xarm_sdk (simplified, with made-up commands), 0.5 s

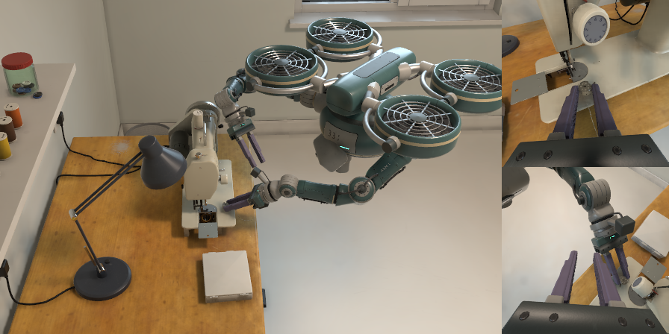R 324 -181 194, 5 67 -74, 100 -8 0, 28. L 438 -202 67, 40 -76 -52, -89 -46 0, 23. Camera 1572 931 1396, -60 -54 -59, -68 74 0
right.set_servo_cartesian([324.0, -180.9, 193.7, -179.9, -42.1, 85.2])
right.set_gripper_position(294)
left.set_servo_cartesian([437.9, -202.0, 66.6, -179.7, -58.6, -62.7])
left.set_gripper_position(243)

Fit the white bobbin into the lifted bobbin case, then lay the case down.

right.set_servo_cartesian([323.9, -180.8, 193.6, -179.9, -42.1, 85.2])
left.set_servo_cartesian([437.9, -202.3, 64.9, -179.8, -58.6, -62.6])
left.set_gripper_position(3)
